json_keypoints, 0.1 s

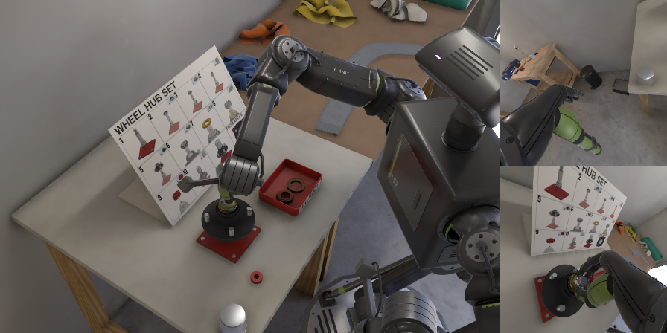R 476 -90 145, -1 -1 -100, 1 -100 1, 23, tips 13 27 124, 24 65 125, 4 65 125, -10 42 56, -22 41 51. L 401 362 224, 0 0 -100, -100 0 0, 96, tips 15 12 123, 21 -106 124, 4 -106 125, -13 -107 122, -28 -104 102. Base. Camera 539 612 989, -11 -68 -72, -99 16 0
{"right": {"points": [477.6, -88.1, 264.6, 476.0, -68.1, 144.3, 476.5, -111.2, 144.9], "thumb": [13.1, 27.3, 123.9], "index": [24.1, 65.5, 125.1], "middle": [4.5, 65.5, 125.2], "ring": [-10.3, 41.6, 56.4], "little": [-21.8, 41.4, 51.4]}, "left": {"points": [401.1, 362.0, 343.5, 342.7, 361.8, 223.7, 458.7, 361.8, 223.4], "thumb": [15.0, 12.0, 123.1], "index": [21.1, -105.6, 124.2], "middle": [4.0, -106.2, 125.3], "ring": [-12.6, -106.9, 121.5], "little": [-28.2, -104.4, 102.2]}, "base": [0.0, 0.0, 0.000]}

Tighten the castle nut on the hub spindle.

{"right": {"points": [477.8, -89.1, 265.7, 476.9, -75.3, 145.6, 475.8, -105.7, 145.9], "thumb": [13.1, 26.3, 123.9], "index": [24.1, 66.5, 125.1], "middle": [4.5, 66.5, 125.2], "ring": [-9.3, 41.4, 56.4], "little": [-21.2, 40.6, 52.1]}, "left": {"points": [400.6, 362.1, 343.6, 342.4, 361.9, 223.7, 458.4, 361.9, 223.5]}, "base": [0.0, 0.1, 0.000]}
